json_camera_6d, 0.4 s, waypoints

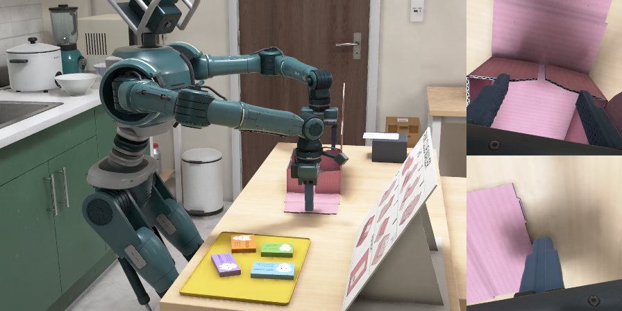R 195 129 1671, 3 96 27, -19 27 -94, 0. L 268 -29 2028, 3 96 27, 98 3 -20, 75. Base. Camera 609, -2 -96 -27
{"right": {"position": [0.195, 0.129, 1.671], "rotation": [0.982, 0.018, -0.187, -0.185, 0.275, -0.944], "gripper": 0.000}, "left": {"position": [0.268, -0.029, 2.028], "rotation": [0.204, -0.265, 0.943, 0.979, 0.030, -0.203], "gripper": 0.075}, "base": [0.000, 0.000, 0.000]}

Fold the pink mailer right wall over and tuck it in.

{"right": {"position": [0.199, 0.143, 1.684], "rotation": [0.982, 0.018, -0.188, -0.186, 0.274, -0.944], "gripper": 0.000}, "left": {"position": [0.267, -0.015, 2.033], "rotation": [0.205, -0.265, 0.942, 0.979, 0.050, -0.199], "gripper": 0.076}, "base": [0.000, 0.000, 0.000]}
